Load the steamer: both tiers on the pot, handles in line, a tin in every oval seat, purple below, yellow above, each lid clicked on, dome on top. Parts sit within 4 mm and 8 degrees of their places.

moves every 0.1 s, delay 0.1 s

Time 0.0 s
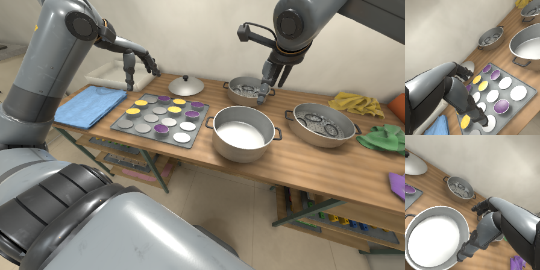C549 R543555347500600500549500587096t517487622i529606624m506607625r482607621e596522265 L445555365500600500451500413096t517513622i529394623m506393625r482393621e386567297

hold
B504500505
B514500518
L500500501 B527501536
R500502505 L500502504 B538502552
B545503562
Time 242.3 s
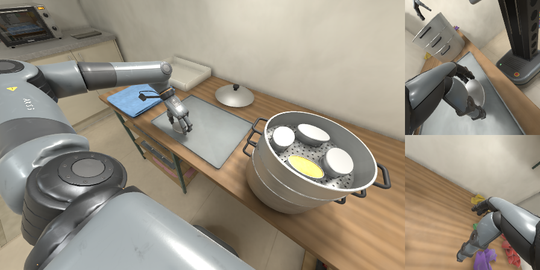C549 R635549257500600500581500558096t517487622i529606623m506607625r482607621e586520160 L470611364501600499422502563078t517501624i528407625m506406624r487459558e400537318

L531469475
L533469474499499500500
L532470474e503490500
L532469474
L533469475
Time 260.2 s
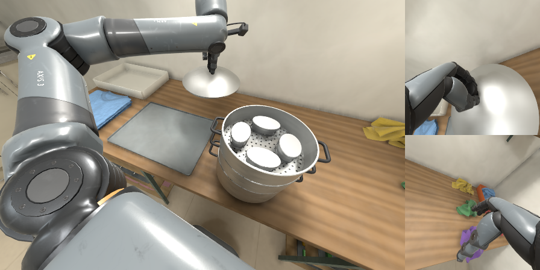C549 R634549257500600500581500558096t517487622i529606623m506607625r482607621e585520160 L507555390500600506498506400018t517471622i525436624m506437624r486458557e421522330

L516478464e507490500
L517481463e509489500
L517485462
L518490460
L518494460
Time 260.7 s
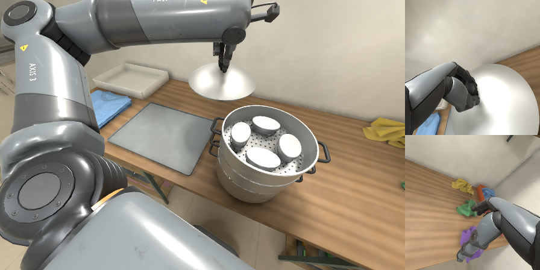C549 R634549257500600499581500558096t517487622i529606623m506607625r482607621e585520160 L516547370500600506498506400018t517471622i525436624m506437624r486458557e426517330

L518496460
L517498460499499500500
L517498460
L518498460
L518498460e523487500
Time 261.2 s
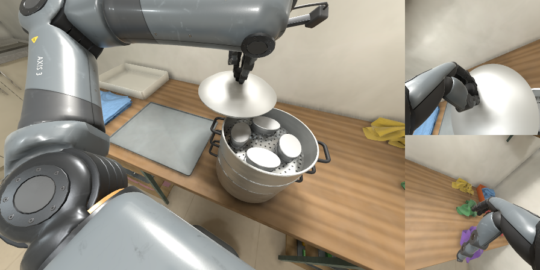C549 R634549257500600499581500558096t517487622i529606623m506607625r482607621e585520160 L525546350500600505499505400018t517471622i525436624m506437624r486458557e433515332

L518498460e522478494
L517498460500500500500e522473489
L517498459e524473487
L517498460e524473484
L517498463500499500500e525475483
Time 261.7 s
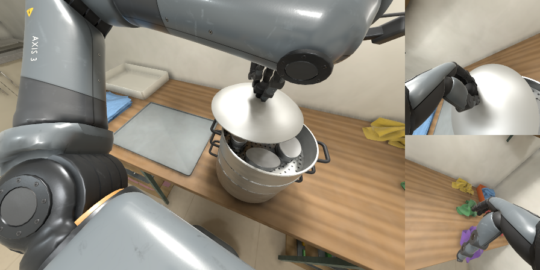C549 R634549257500600499581500558096t517487622i529606623m506607625r482607621e585520160 L536546326500600506499506400018t517471622i525436624m506437624r486458557e448501327

L513498470e520480484
L509498478e513483485
L504498488e506490491
Le502497497
hold
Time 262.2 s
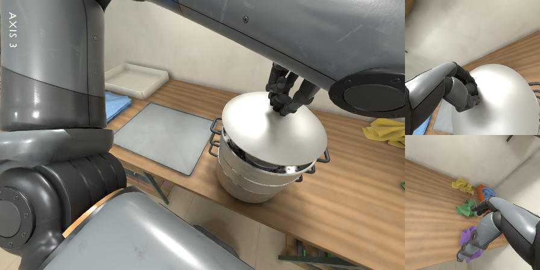C549 R634549257500600500581500558096t517487622i529606623m506607625r482607621e585520161 L540545316500600506500506400018t517471622i525436624m506437624r486458557e454493321

L500499501
hold
hold
L500500500
hold
L500500500
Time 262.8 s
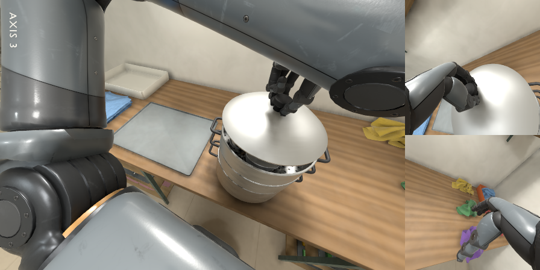C549 R634549257500600500581500558096t517487622i529606623m506607625r482607621e585520160 L541545316500600505500505400018t517471622i525436624m506437624r486458557e454493321

hold
hold
L500505499499500500500
L500511498498500499500
L501514498498500499500
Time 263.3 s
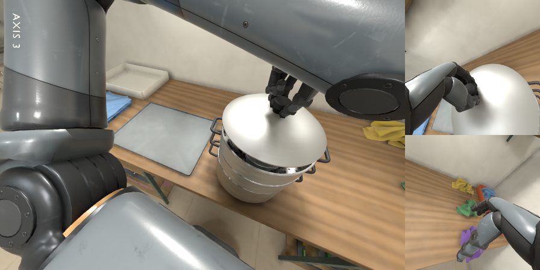C549 R634549257500600500581500558096t517487622i529606623m506607625r482607621e585520160 L541548316501600504500504400018t517471622i525436624m506437624r486458557e455494322

L501513499
L500511499499500500500
L499508499
L499506500
L500505500
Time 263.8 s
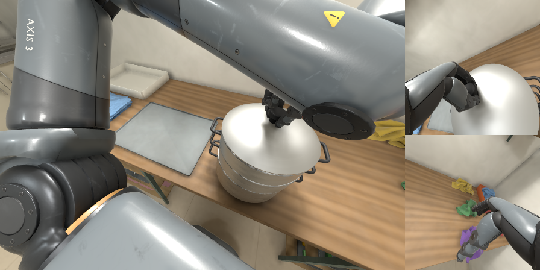C549 R634549257500600500581500558096t517487622i529606623m506607625r482607621e585520160 L541554315501600502500502400018t517471622i525435624m506437624r486458557e456496323

hold
L499501499
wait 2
L499500500t502486496i499509497m500507497
L499499500t500499500i500501500m500501500
Lt500501500i500499500m500499500
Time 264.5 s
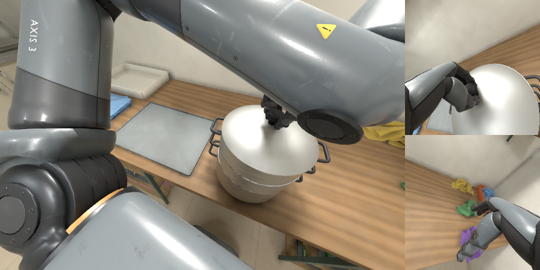C549 R634549257500600500581500558096t517487622i529606623m506607625r482607621e585520160 L541555316501600502500502400020t517472623i525435624m506436624r486458557e456496324

L500498499t500501500i500498500m500498500
L500498499t500501500i500498500m500498500
L500497500t500502500i500498500m500497500
Lt500509500i501492500m500490500r500501504
Lt500514500i501487499m500485499r500501505
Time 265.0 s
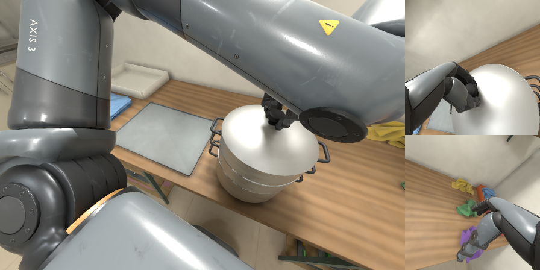C549 R634549257500600500581500558096t517487622i529606623m506607625r482607621e585520160 L541555316501600502500502400027t517475623i526431625m506432625r486458557e456496324

Lt500513500i501488500m500485499r500501505
Lt500506501i500495500m500494500r500501506
L500499500t500500501m500501500r500501505
L500498500i500502500
L499491499m500502500r500500502
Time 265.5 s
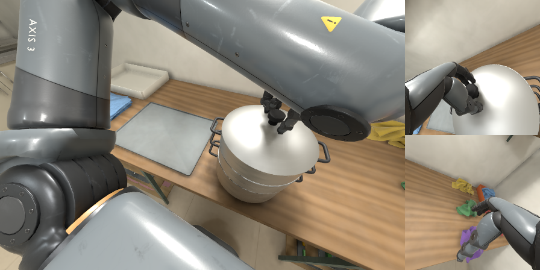C549 R634549257500600500581500558096t517487622i529606623m506607625r482607621e585520160 L541554316501600502500502400050t517487624i527420625m506420624r487460565e456496323

L499483500
L498474501e493492493
L495470503t500503499i500497500m500497500e489492492
L485475510t500509499i501491500m500491500e480498497
L476485517t500514499i501486500m500486500e470504502
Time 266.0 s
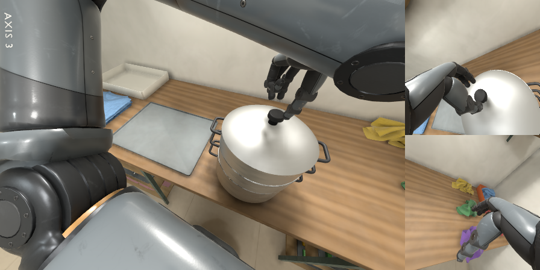C549 R634549257500600500581500558096t517487622i529606623m506607625r482607621e585520161 L539542317501600502500502400051t517487624i527419625m506419624r487460567e453493321

L468493523t500517500i502483500m500483500e462509503
L462496526t500518499i501486500m500482500e457513501
L461497527t500515498i501490499m500485500e455515499
L462497526i501493499m500491500
L464498525t500504499i501495499
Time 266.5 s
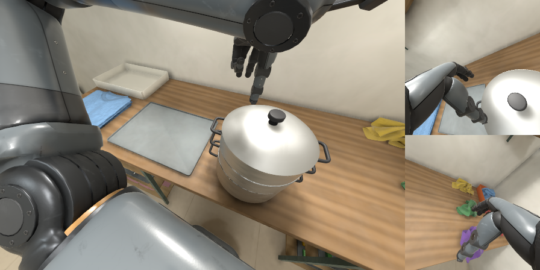C549 R634549257500600500581500558096t517487622i529606623m506607625r482607621e585520160 L521539330502600502500502400096t517511622i529398624m506395625r487460567e432499321

L467498523
L474498518
L483499512500500500500
L492499505
hold
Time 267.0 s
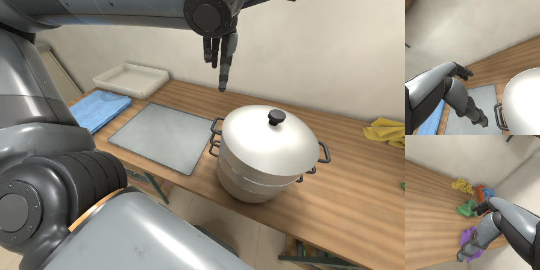C549 R634549257500600500581500558096t517487622i529606623m506607625r482607621e585520160 L507538340502600502499502400096t517513621i529394623m506393625r487460567e415507318

hold
hold
hold
hold
hold
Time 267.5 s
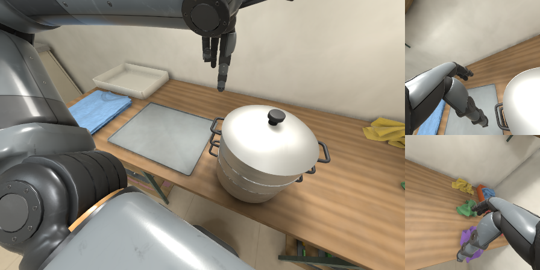C549 R634549257500600500581500558096t517487622i529606623m506607625r482607621e585520160 L506538339502600502500502400096t517513621i529394623m506393625r487460567e415507318

L500500500
hold
hold
hold
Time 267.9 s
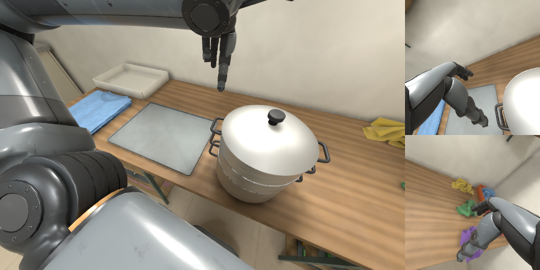C549 R634549257500600500581500558096t517487622i529606623m506607625r482607621e585520160 L506538340502600502500502400096t517513621i529394623m506393625r487460567e415507318

hold
hold
hold
hold
hold
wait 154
done
